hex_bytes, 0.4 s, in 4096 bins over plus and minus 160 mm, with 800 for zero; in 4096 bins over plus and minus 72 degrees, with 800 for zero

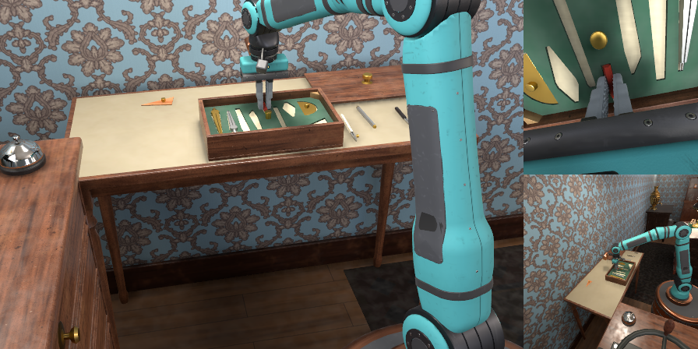R -4 632 1342, 0 100 0, -98 0 -18, 9. Camera 688, -1 53 85, 100 2 0

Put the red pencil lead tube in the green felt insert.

7FC7F9803800800800C82
